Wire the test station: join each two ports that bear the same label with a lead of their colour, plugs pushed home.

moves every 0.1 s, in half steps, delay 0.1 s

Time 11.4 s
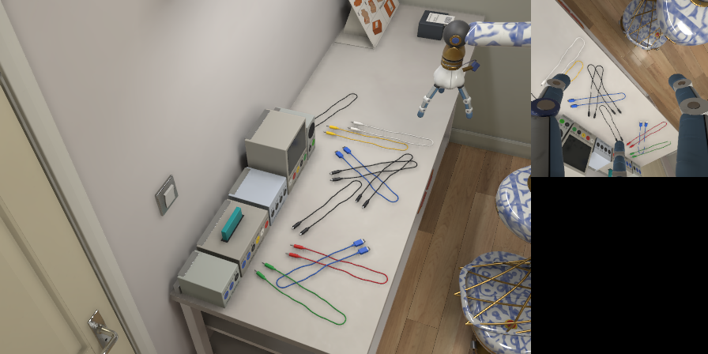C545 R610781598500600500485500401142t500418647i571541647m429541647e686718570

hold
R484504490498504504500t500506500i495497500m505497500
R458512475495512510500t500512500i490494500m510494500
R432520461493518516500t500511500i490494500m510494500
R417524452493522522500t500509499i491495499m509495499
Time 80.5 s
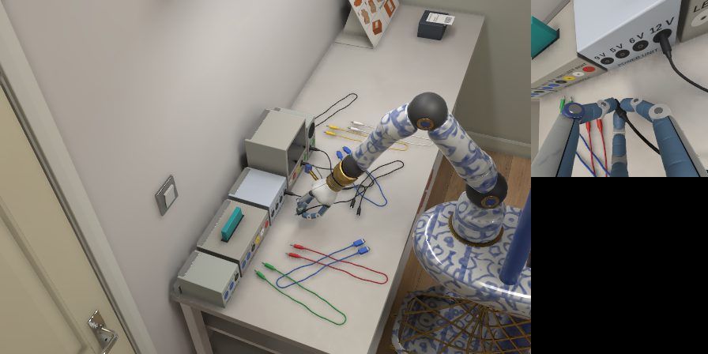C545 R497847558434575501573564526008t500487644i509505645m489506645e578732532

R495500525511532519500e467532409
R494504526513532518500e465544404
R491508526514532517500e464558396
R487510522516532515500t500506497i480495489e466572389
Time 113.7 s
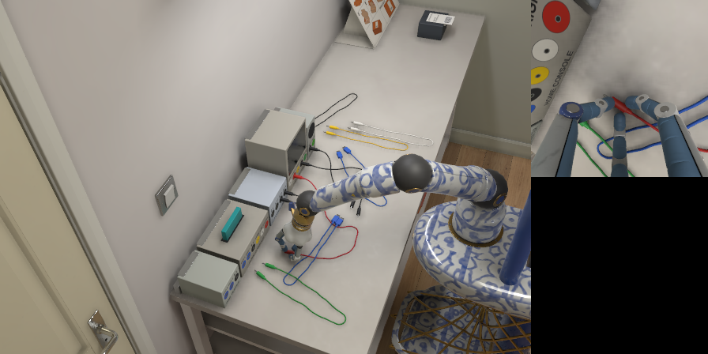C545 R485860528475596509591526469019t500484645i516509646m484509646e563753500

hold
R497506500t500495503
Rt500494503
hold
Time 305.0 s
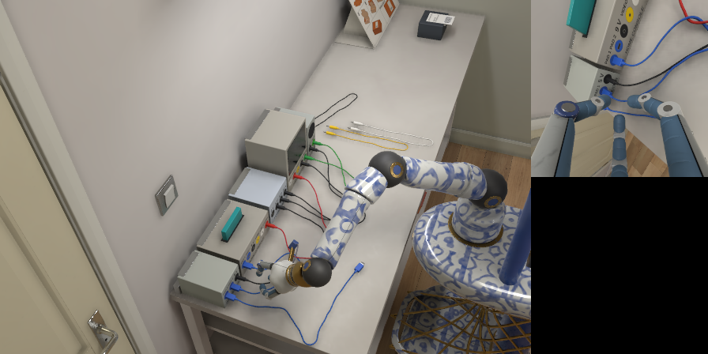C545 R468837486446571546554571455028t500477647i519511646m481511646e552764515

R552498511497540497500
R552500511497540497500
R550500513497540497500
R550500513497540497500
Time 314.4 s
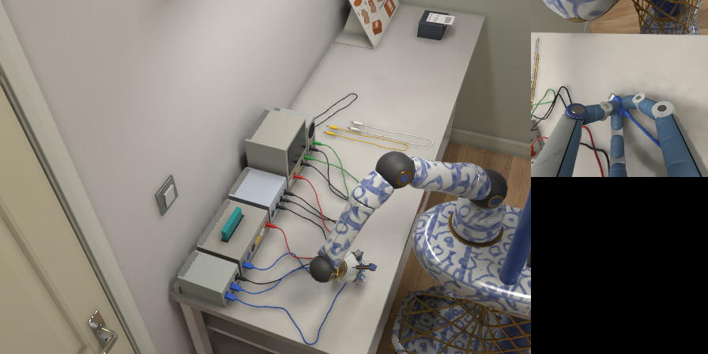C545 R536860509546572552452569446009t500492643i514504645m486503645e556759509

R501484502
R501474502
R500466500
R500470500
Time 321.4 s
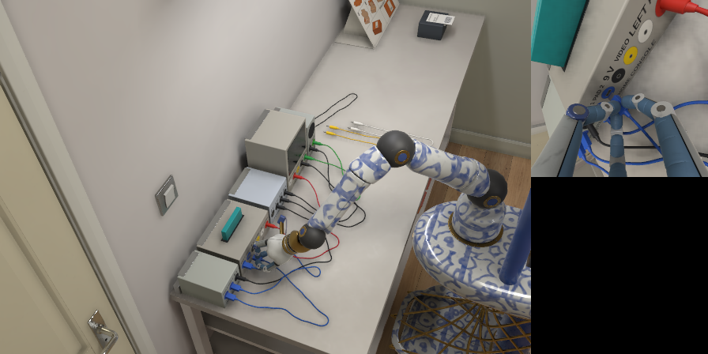C545 R461851516437572529566569471008t500493643i514504646m486503645e558753522

R491500505
R491500505
Rt500502499i486497494m514497494
hold
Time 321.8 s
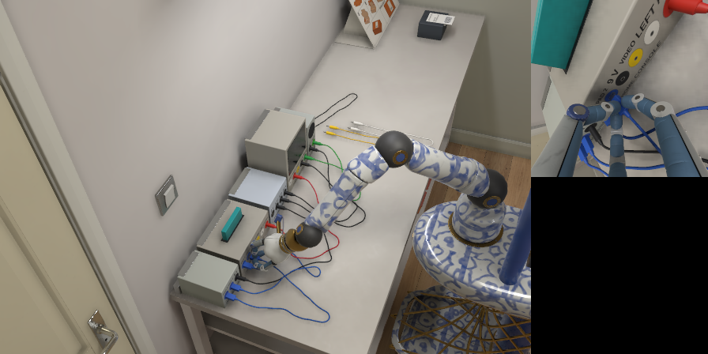C545 R459851517437572528566569471007t500493643i514504646m486502645e557754523

hold
R497500500504502499500t500505497i481494490m519494490
R496500501506504500500t500506496i479493488m521493488
R494502502498504507500
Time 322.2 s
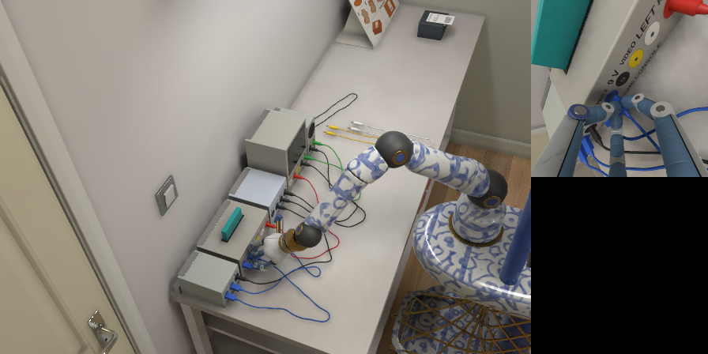C545 R459851517437572529566569471006t500495642i514503646m487502645e557754523

R494500505489502509500m521493488
R493500504501500502500t500504498i479493488
R493502504515500495500
R493502504504502502500
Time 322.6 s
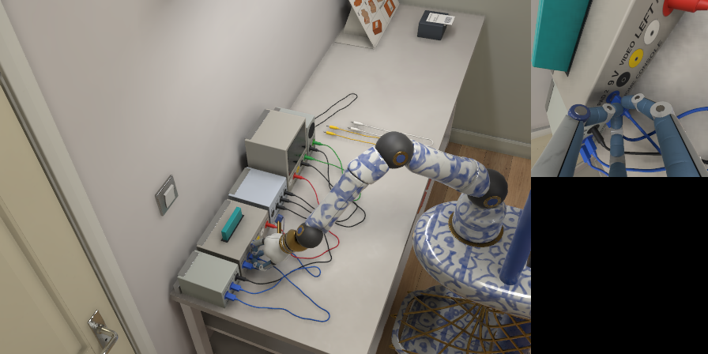C545 R459851517436571529564571470004t500497640i514503645m487502645e557754522

R492502506488502508500
R490502506497500503500
R490502503512500495500
R490502503504500499500
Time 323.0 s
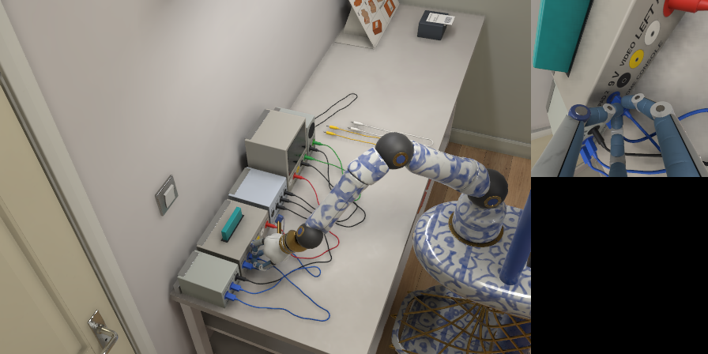C545 R458851517435570529563571469004t500497640i514503645m487503645e556754522

R490502506491500505500
R488502508494502502500i478493488
R488504505506502498500
hold
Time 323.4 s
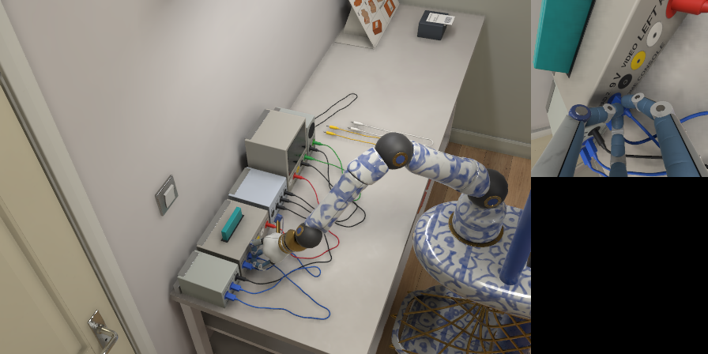C545 R458851518435570529563571469004t500498640i515503646m488504645e556755522

hold
R490504503
hold
Rt500502499i483494491m515493492
R494502502t500501500i494498498m505498498
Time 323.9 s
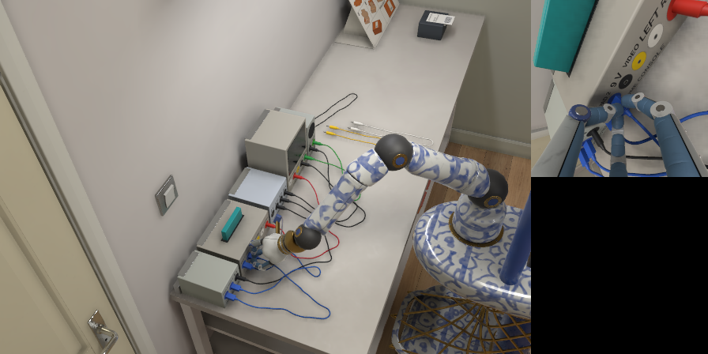C545 R458851518436570530564571471004t500498640i515503646m488504645e556755522

R500500503t500499500i501500500m499500500
R500500503t500498500i501501500m499501500
R500500503503502500500t500498500i501501500m499501500
R503504500505500509500t500497501i502501500m498501500
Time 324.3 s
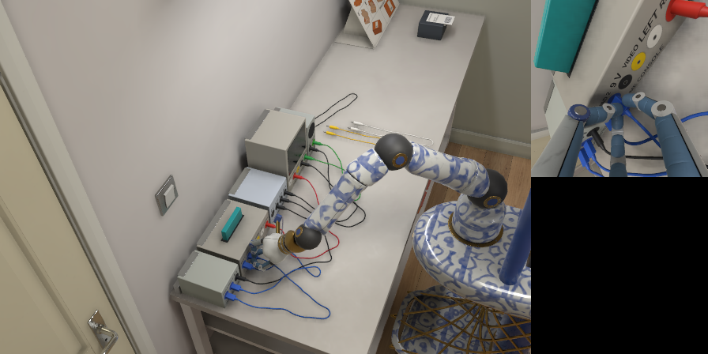C545 R458851518436570531564571471007t500496640i517503646m486504645e556755522

R509508498508500519500t500492502i504504500m495504500
R512508495512502526500t500487504i503505500m493507501
R512508492515502530500t500487504i502506500m493509501
R511510491513500531500t500490503m494509501
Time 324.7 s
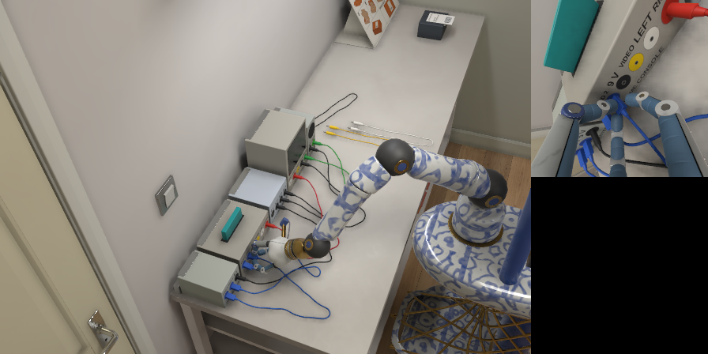C545 R459851518426558536552582476019t500486643i520507646m483506645e557755517

R512512490513498531500t500494502m495510502
R514510488513498531500m495511502
R514512488514500532500t500498501i500501500m494511503e488542461
R512512490514500532500m494509503
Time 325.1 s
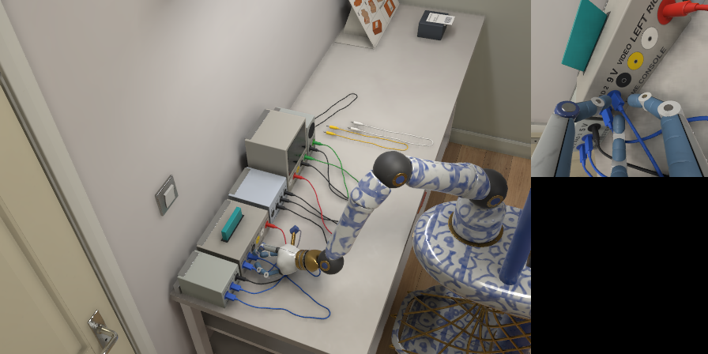C545 R461852516416536540532593485028t500478646i520510646m481511645e554760511

R511510491515500530500
R506506495510498518500m496505502
R502502496504498507500
R502500499m497503501
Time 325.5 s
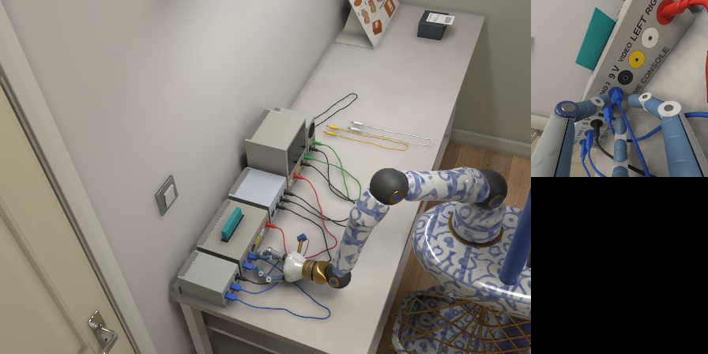C545 R463853515411518542516598492031t500478646i520511646m479515647e552769505

Rm498502501
Rt500503500i498499500m501498500
R504498502t500505500i496498500m504496499
R505494506t500505500m505495499
R504494507t500505500i496498500m505496499
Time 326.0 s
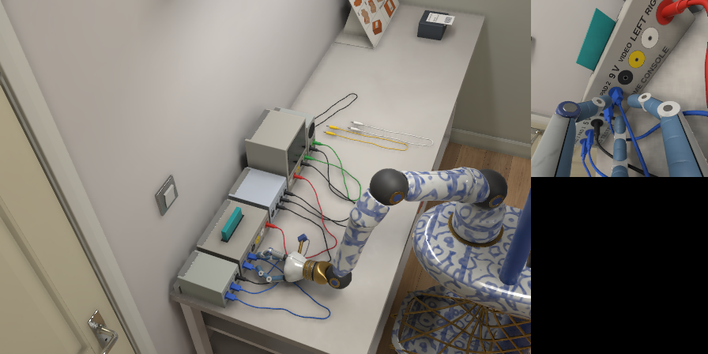C545 R463853515411518542516598492027t500480647i518510646m480513647e552769505

Rt500505500i496498500m504497500
Rt500505500i496498500m504497500
Rt500505500i496498500m504498500
Rt500504500i496498500m504497500
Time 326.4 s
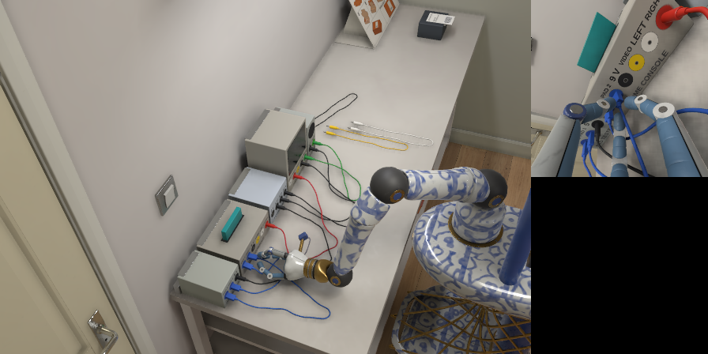C545 R464852516411517542516598493015t500486647i514508646m485509647e552768505

Ri496498500m504497500
R499498496t500501500i499500500m501499500
R495498491t500505498i494497497m506497497
R490500495t500501500i498499500m502499500
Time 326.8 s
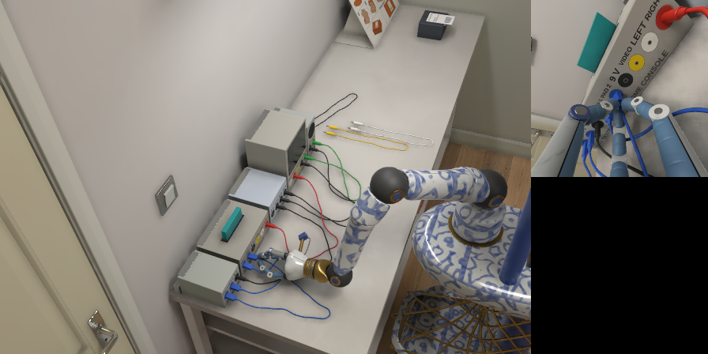C545 R464852516411517542516598493006t500490647i510506647m489506647e552768505

R490500503t500504498i495497497m505497497
R490498506t500504498i494496497m506497497
R485498507
R484498509m506497497
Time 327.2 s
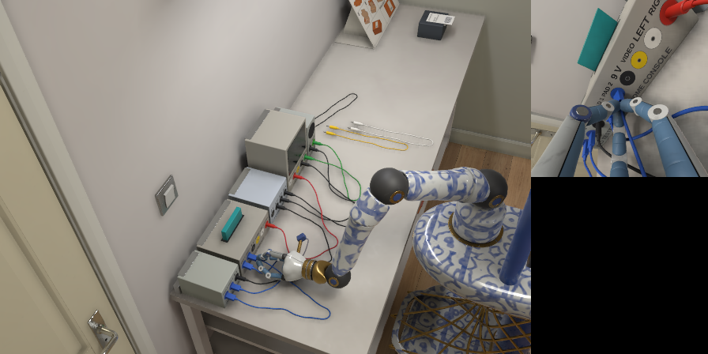C545 R462852515411518542516598493001t500493645i508505645m492504645e552769505

R482498510t500505498i493496497m507496497
R479498513i491495496m508495496
R478498511t500506497i490494495m509495495
R478498511i489493495m510494495
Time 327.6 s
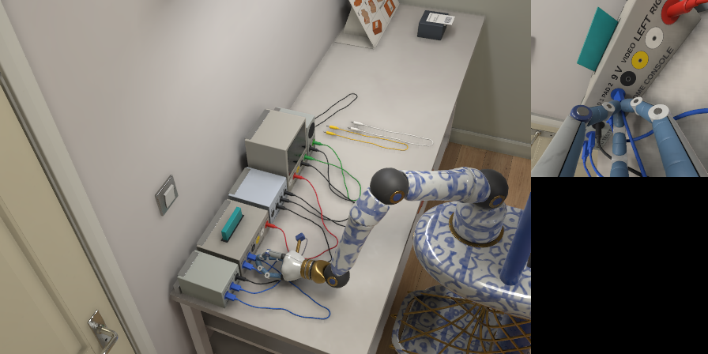C545 R462852515411518542516598492000t500494645i508505645m492504645e552769506

Rt500507497i488493494m511493494
Rt500507496i487492493m512493493
Rt500508495i486491492m513492492
R479500510
R488500505t500502498i492495495m507496495
R498498501t500491501i503501500m496502500
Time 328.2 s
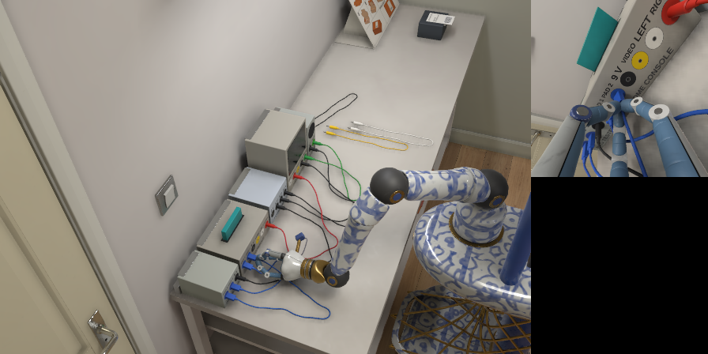C545 R462852515411518542516598493000t500495644i508505645m492504645e552769506

R500498500t500484503i510506502m489507502
R500498500500500500500t500483502i512507502m488508502
R504498499495500488500t500490501m488508502
R507496496491500477500i504502501m491506502
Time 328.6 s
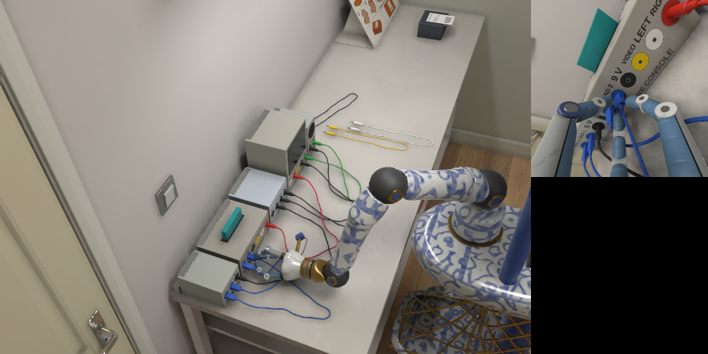C545 R462852516411519542517598492024t500479646i518510646m484509645e552769506

R510488494488500474500m492505502
R510480494487500472500m494504501
R509474495487500472500
R510472497487500472500
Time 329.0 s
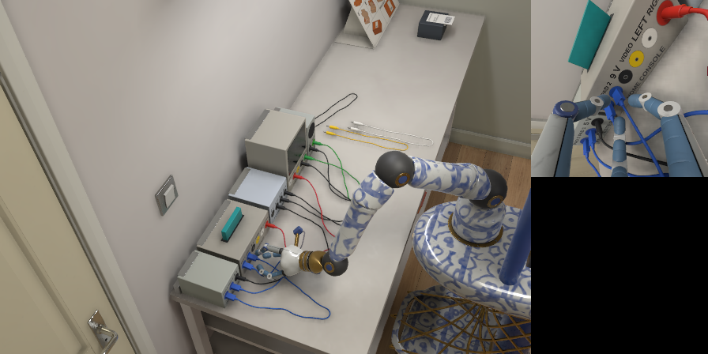C545 R464850514417540539536592483033t500477646i520511647m477514647e556759510

R509472498488500471500m503498500
R507472496488500471500m504497500
R506472498487500472500m504497500
R506474498486500475500
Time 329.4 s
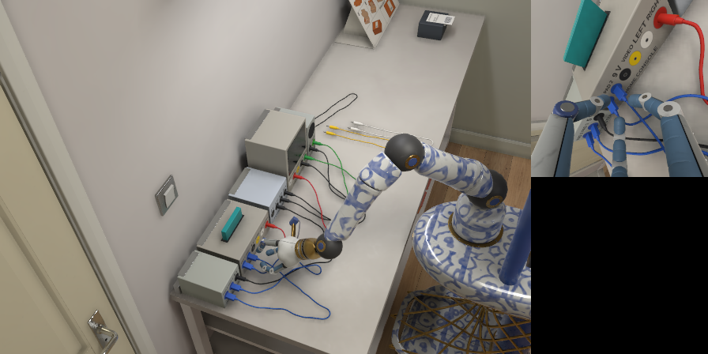C545 R466845513428560535554580475032t500477646i520511647m478513647e562749515

R504484499491500484500e512484511
Rm501500500
R500500500
hold
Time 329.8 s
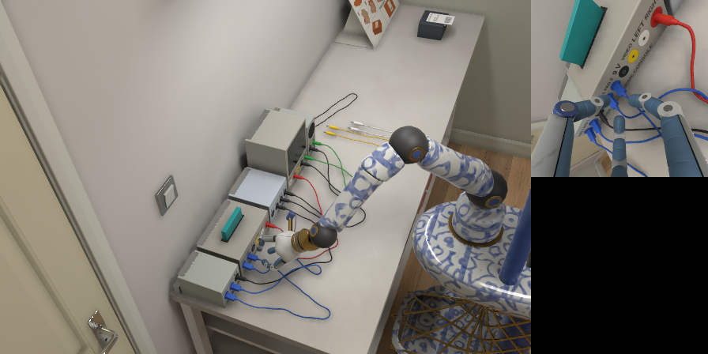C545 R467842513434568531562573471030t500477646i520511647m480512647e564745518

hold
hold
R519484507499498498500t500504501i496498500m504498500
R541472520
R554472548495496497500t500501500i498499499m502499499
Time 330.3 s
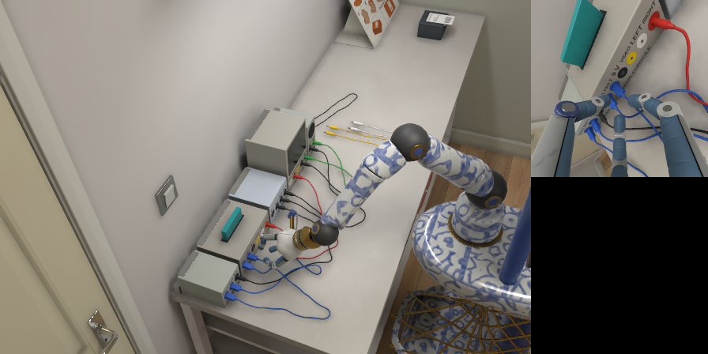C545 R469840514434569530562573471027t500479647i518510647m482511647e566744518

R555484574490494495500t500506497i491495496m509495496
R555492592488492495500t500501500i499500500m501499500
R553496596489492493500
R551500596491494492500
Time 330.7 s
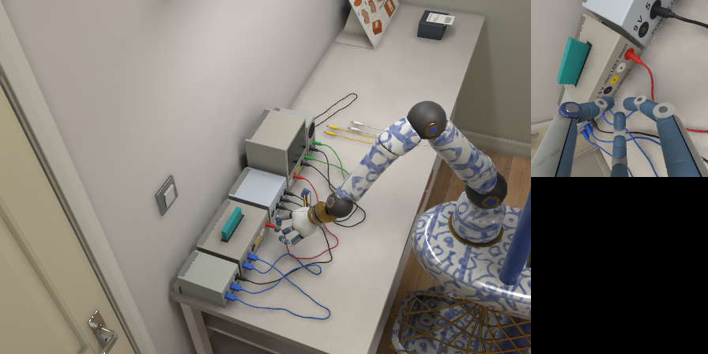C545 R482837530434572522566569469017t500482646i513508645m486508646e576734527

R549500598491494492500
R549500598491494492500i501500500
R549500598491496492500
R546500597492498494500
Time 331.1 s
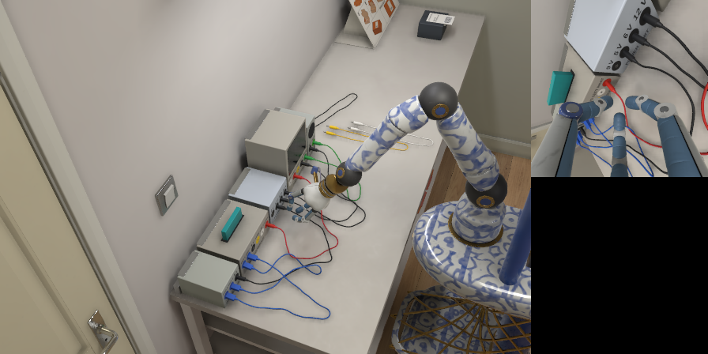C545 R492837551437577514570563468021t500481647i516509647m485509647e585729538

R545500599494498492500
R545500599494498492500
R545500599494498492500
R544500601495498491500
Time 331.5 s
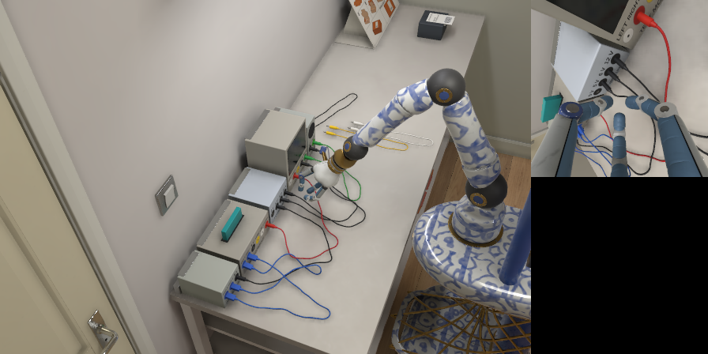C545 R503837571441581509574558466021t500481647i516509646m485509647e593727551

R542500598495498491500
R542500596495500491500e512506532
R545500599498500491500
R545500599499500490500
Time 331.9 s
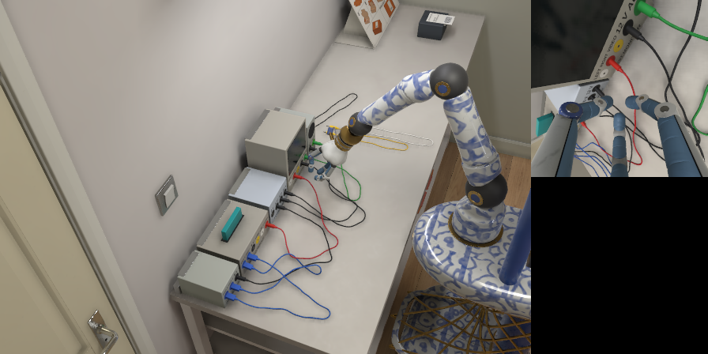C545 R513837593447584505578551464021t500481647i516509646m484509647e597728558

R543500597499502490500
R541502597499502490500
R539504598499502490500
R537506599501502489500
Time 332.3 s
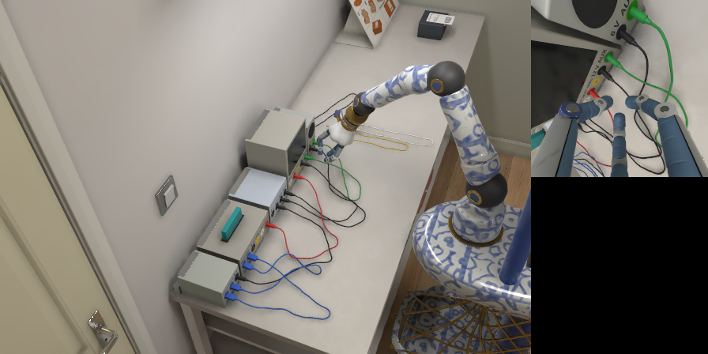C545 R522837614453588504581545463021t500481647i516509646m484509647e597731565

R533508601502502487500
R530512600504504489500
R527514600504504489500
R527518600505504488500e486548549
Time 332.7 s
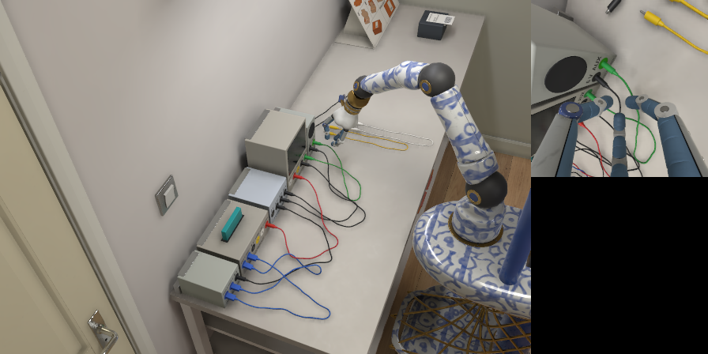C545 R530840636461592506584538462021t500481647i516509646m484509647e594738573

R525520600505504488500
R522524594507504489500
R516526584507504489500
R508530562506502492500
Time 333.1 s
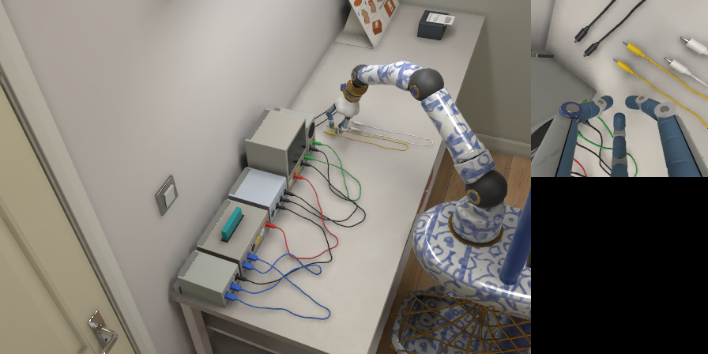C545 R536845657470595510587531461021t500481647i516509646m484509647e590750584

R501532538505502496500
R499520517
R498506504
hold
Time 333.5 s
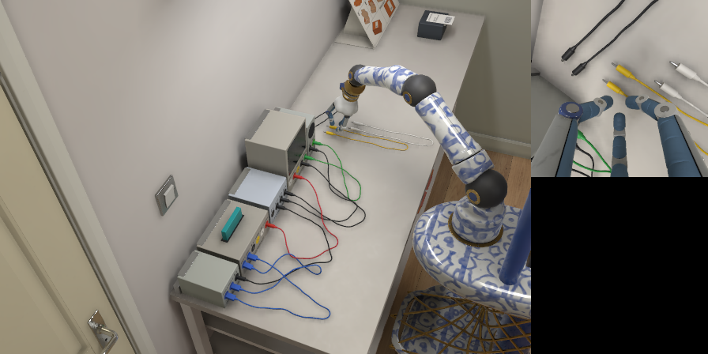C545 R536850664473596512587529461021t500481647i516509646m484509647e587759590

hold
hold
R485520507
R473540515499500498500
R473544515
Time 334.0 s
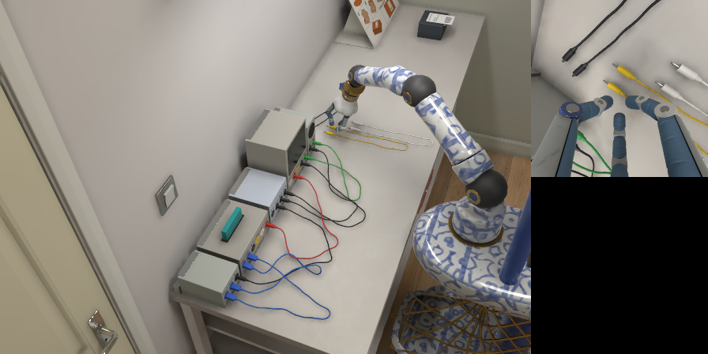C545 R535851665473595512587530461021t500481647i516509646m484509647e586761590

R484536509500500497500
R494524505
R497516503
R500508500
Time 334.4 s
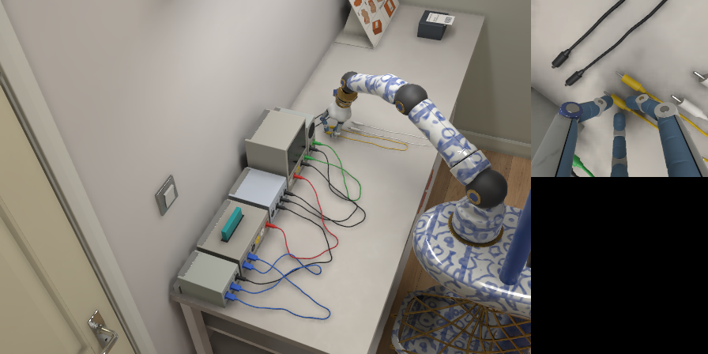C545 R531859667475596511588528461021t500481647i516509646m484509647e583770593

R500504500
R496504501
R496504501
R496502501
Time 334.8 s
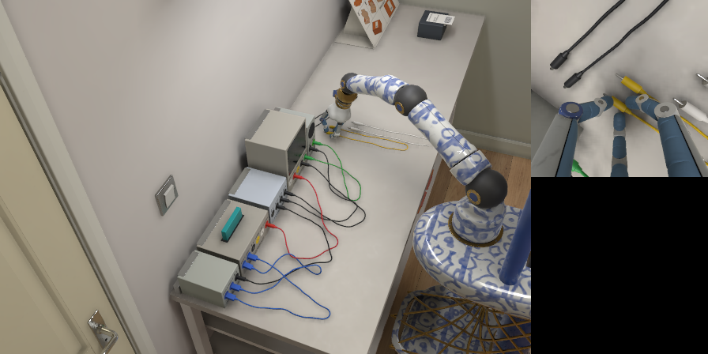C545 R531860668474596512588528461020t500482647i516509646m484509647e583771593

R496502501
hold
R498502501
hold
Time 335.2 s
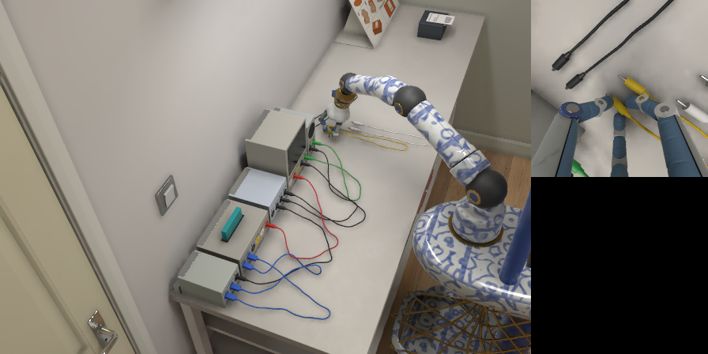C545 R530860668474596512588528461020t500482647i516509646m484509647e582771593

hold
Rt500499500
Ri498499500m503499500
R500504500501500504500t500500501i496498500m505497500
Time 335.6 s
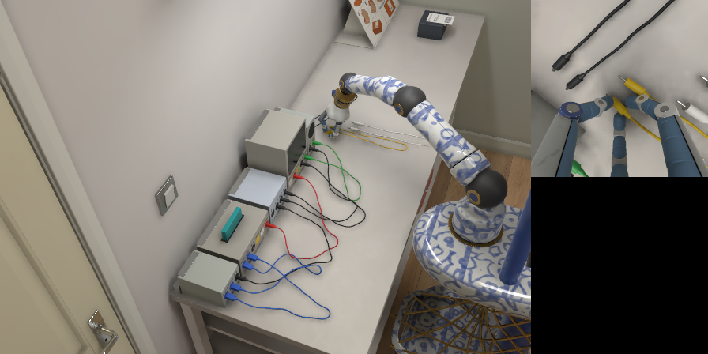C545 R530860668474596512588528461020t500482646i516509646m484509647e582772593

R497504500502500509500t500499500
R497504500505500512500i496498500m504497500
R497506500506500513500t500501500i499500500m501500500
R500504500505500512500t500505499i497498498m504498498
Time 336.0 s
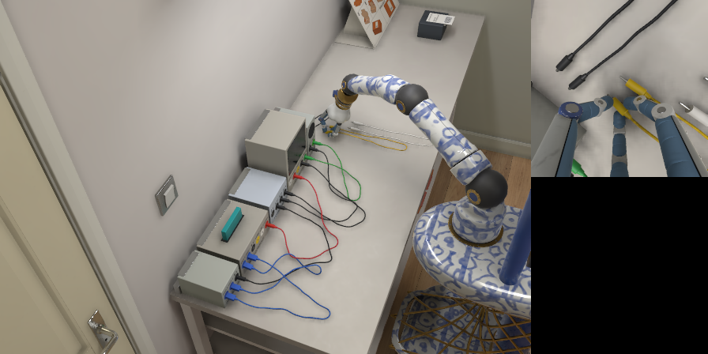C545 R529860668469594514586534462015t500481646i513507646m488506647e584769594

R498504501503500510500t500508497i492496496m509496495
R498500501t500509496i489494494m511494493
R499496498t500507497m511495494
hold
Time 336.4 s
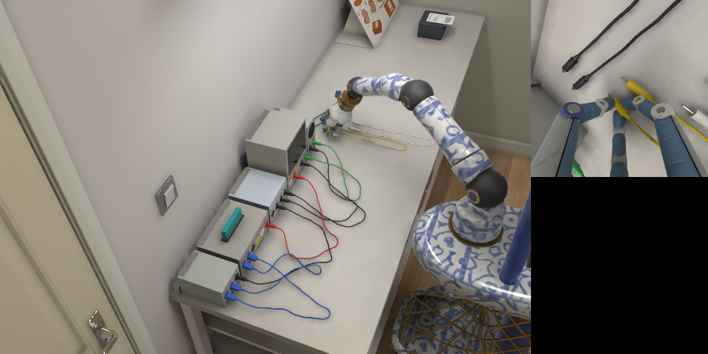C545 R529861668463591517584540463011t500485645i512506646m490505646e587767594

hold
Rt500504498
Ri489496494
R500498500t500506497i487495493m513495493
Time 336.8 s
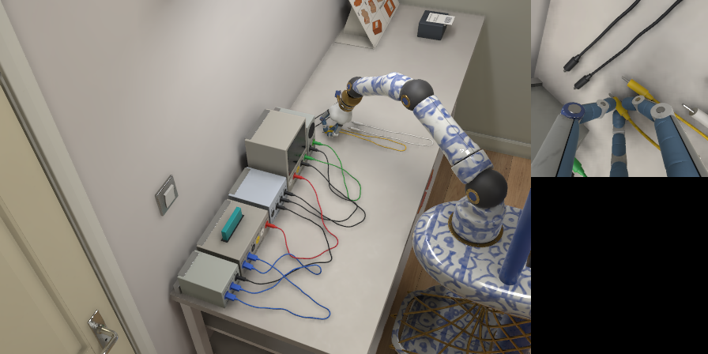C545 R529860668463591517583541463010t500486645i512506646m490505646e587766594

R500490500t500510495i482492489m518493489
R500482500i482492489m519493489
R502474499503502500500i481492489
R502466496506502500500m519493489
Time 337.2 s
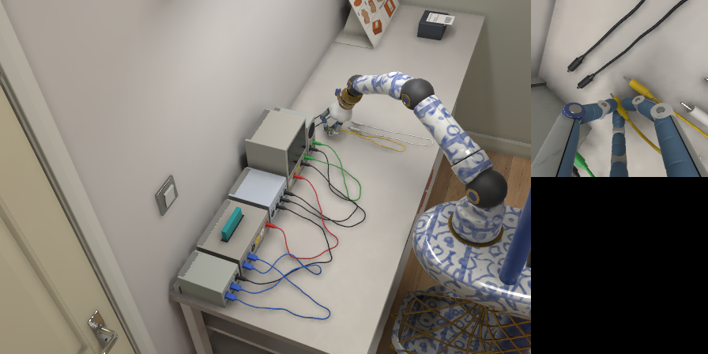C545 R529858668463591517583541463008t500488644i512506645m490504645e587765593

R504454483516506500500m519494488
R510448468526512499500i480493488
R518448448531516500500t500507497
R526456428531516502500m520494488
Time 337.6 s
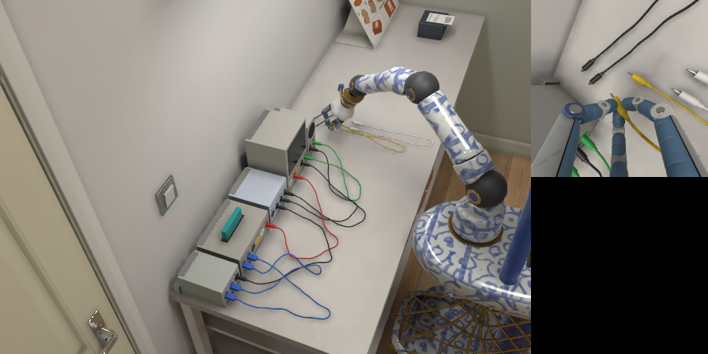C545 R531848664464588532581546463007t500488644i511506645m490504645e588753585

R523466412531514505500
R514476399528514508500m520495488
R497484395520512512500
R480492396514508514500i480494489
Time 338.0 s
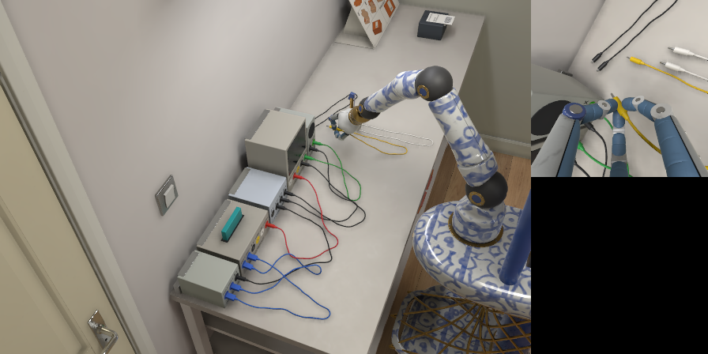C545 R534840645464576554574558467007t500488644i511506645m491504645e590736566

R467500399509502516500t500506497e495482454
R457504400504496517500m520495488
R452508404498490520500
R452512410494486524500i480494488m520496488
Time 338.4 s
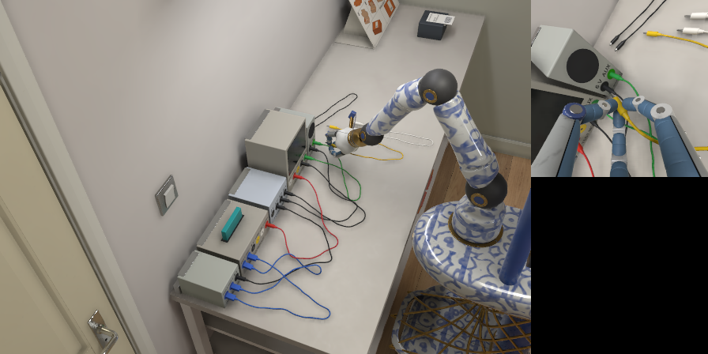C545 R526840623455567559566569470007t500489644i511506645m491505645e590731556

R451522421490480525500
R450532435488476523500e506526566
R449540459487474522500t500505498e512546595
R453542485487476522500m521496488e521562611
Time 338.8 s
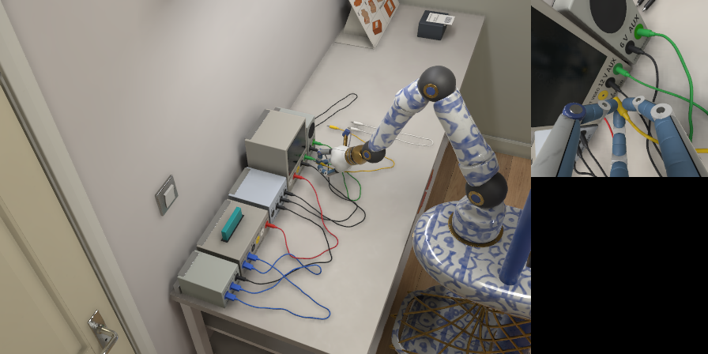C545 R515845606437562546557578474007t500489644i511507645m491505645e591733563

R463536503490482516500e522562597
R474526509495488510500e518550571
R485514507t500504498e512530539
R495506504498498501500i479494488e506512516
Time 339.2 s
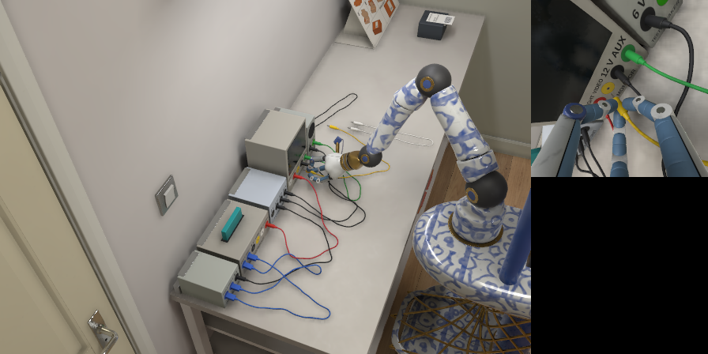C545 R507852606426557536552582476008t500489644i511507645m491505645e594745581

Rt500510495i482490489m518490489
R501500502
Ri482490489
Rm518491488
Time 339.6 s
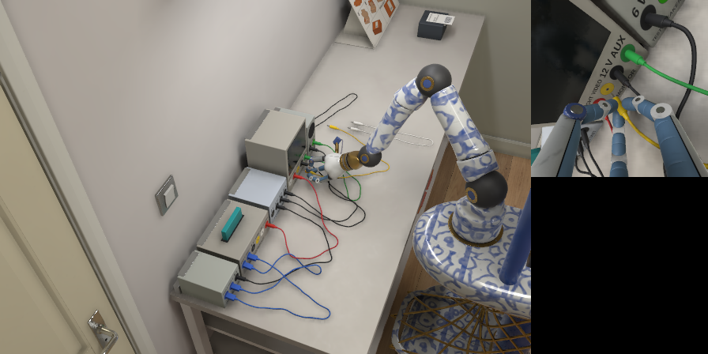C545 R507852606426558535552582476007t500489644i512506645m490504646e595746583

hold
R494500502500496500500
R487500506497488497500e519512523
R485498510497486497500e525514526
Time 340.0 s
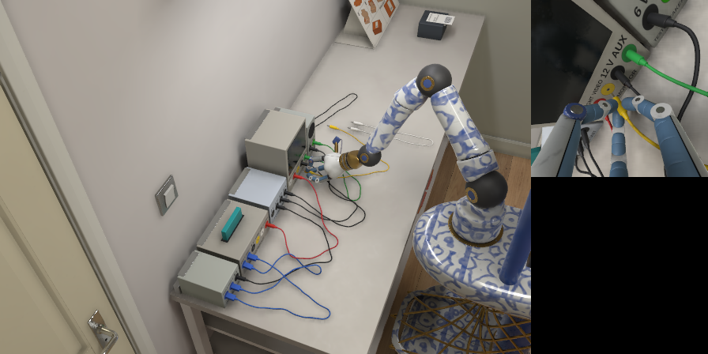C545 R506853606425558533553582477007t500489644i512506645m490504646e595746584

R489498509499492498500e513510515
R490500503
R490500503
R491500505
